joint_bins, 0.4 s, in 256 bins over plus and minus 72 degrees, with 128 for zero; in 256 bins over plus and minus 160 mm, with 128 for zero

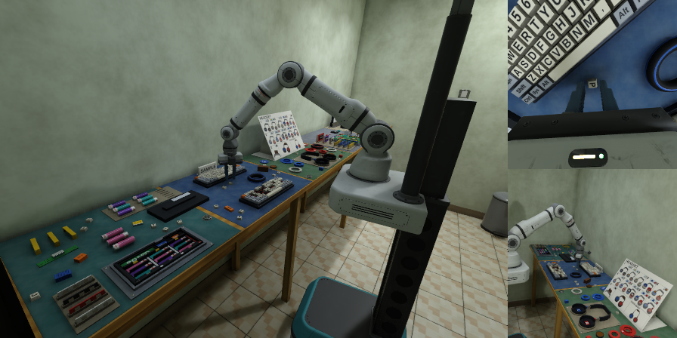R joints -8 54 86 0 40 52, 663 86 37, -1 0 -100, -69 -72 1, 25. Torso joints 592. Base. Camera 35 1050 523, 43 -83 -36, -88 -47 3

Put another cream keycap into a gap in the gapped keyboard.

127 132 128 128 124 130 57 128 128 128 128
